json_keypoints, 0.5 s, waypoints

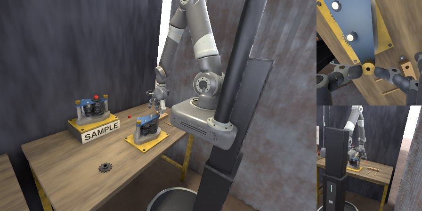R 393 -69 174, -1 0 -100, 88 -48 -1, 21, tips 0 -25 158, 30 100 174, 0 20 160, -30 95 176. Base. Camera -159 665 589, 56 -74 -37, -77 -63 9
{"arm": {"points": [393.5, -69.5, 293.6, 374.8, -59.0, 173.7, 410.9, -78.9, 173.5], "thumb": [0.0, -25.0, 158.3], "index": [30.3, 100.5, 173.9], "middle": [0.0, 19.6, 160.1], "ring": [-30.3, 94.6, 176.3]}, "base": [0.0, 0.0, 0.000]}

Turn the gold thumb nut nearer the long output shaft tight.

{"arm": {"points": [392.2, -70.2, 292.9, 392.1, -56.2, 172.9, 391.7, -82.8, 172.8], "thumb": [0.0, -20.3, 155.7], "index": [30.3, 94.7, 176.4], "middle": [0.0, 11.5, 156.1], "ring": [-30.3, 94.4, 176.4]}}
